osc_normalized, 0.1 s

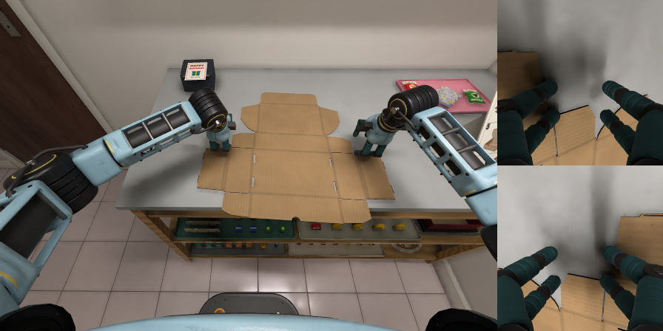R 580 -353 825, 32 -2 -95, -94 6 -32, 46, tips 19 -31 131, 19 31 131, -19 31 131, -19 -31 131. L 603 85 829, 46 -3 -89, 88 -5 46, 46, tips 19 31 131, 19 -31 131, -19 -31 131, -19 31 131. Base. Head 1 55. Camera 126 0 1341, 58 1 -82, 1 -100 0

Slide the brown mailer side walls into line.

[-0.043, 0.007, 0.005, 0.010, 0.013, 0.024, 0.14, 0.000, 0.000, 0.000, 0.000, 0.000, 0.000, 0.000, 0.000, 0.000, 0.000, 0.000, 0.000, -0.067, 0.006, -0.004, 0.006, 0.043, 0.009, 0.13, 0.000, 0.000, 0.000, 0.000, 0.009, 0.003, 0.000, 0.000, 0.000, 0.000, 0.000, 0.000, 0.000, 0.000, 0.000, 0.000, 0.000]
